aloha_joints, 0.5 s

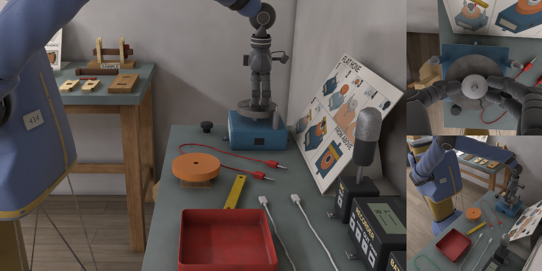R joints 137 -8 -129 85 -47 50 -92, 754 213 121, 0 0 -100, 14 -99 0, 46, tips 0 -36 159, 15 33 160, -15 33 160. Torso joints 466. Base. Camera 773 -1031 538, -14 91 -39, 99 15 0
[2.396, -0.135, -2.245, 1.478, -0.828, 0.876, -1.611, 0.30, 0.000, -0.036, 0.159, 0.015, 0.033, 0.160, -0.015, 0.033, 0.160, 0.466, 0.000, 0.000, 0.000]

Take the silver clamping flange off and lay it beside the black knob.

[2.391, -0.136, -2.245, 1.484, -0.828, 0.868, -1.607, 0.18, 0.000, -0.022, 0.157, 0.015, 0.022, 0.157, -0.015, 0.021, 0.156, 0.466, 0.000, 0.000, 0.000]
